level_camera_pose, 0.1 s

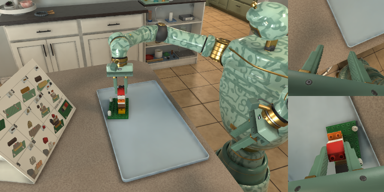R -102 575 876, 1 98 -20, -100 0 -5, 31. L 283 520 517, -55 82 16, 28 0 96, 50. Base. Camera 707, 0 57 82, 100 0 0
R475644469501598480400500495031 L571630379445582516528500596050 B500500500

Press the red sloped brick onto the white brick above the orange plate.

R474644469501598480400500495000
